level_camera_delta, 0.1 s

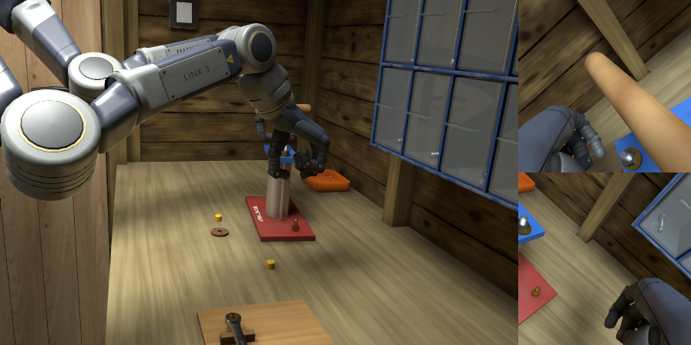R 72 223 744, -4 100 2, 91 3 40, 10, tips 17 29 107, 17 65 108, 6 43 74, -10 40 66, -21 39 59. L 53 219 1027, -1 100 0, -98 -1 -22, 5, tips 18 -32 106, 18 -62 107, 6 -43 74, -10 -40 66, -21 -40 59. Base. Camera 377, 1 27 96, 100 -5 0

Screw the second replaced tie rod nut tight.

R500500500500500500499t500500500i500500500m500500500l500500500 L497499484500488500499t500500500i500501500m500500500r500500499l500500500
